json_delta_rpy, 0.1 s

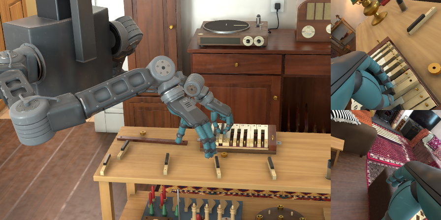R 588 -61 345, 0 0 -100, 100 0 0, 96, tips 15 -12 123, 21 106 124, 4 106 125, -13 107 122. L 254 546 66, -1 7 -100, -87 -49 -3, 7, tips 15 -35 124, 23 -58 125, 6 -58 125, -10 -42 56. Base. Camera 1409 -1121 1019, -60 69 -39, 76 64 -4

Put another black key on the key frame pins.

{"left": {"position": {"x": -0.1, "y": 0.0, "z": -2.0}, "rotation": {"roll": -0.4, "pitch": 0.3, "yaw": 0.5}, "grip": 0.00}}
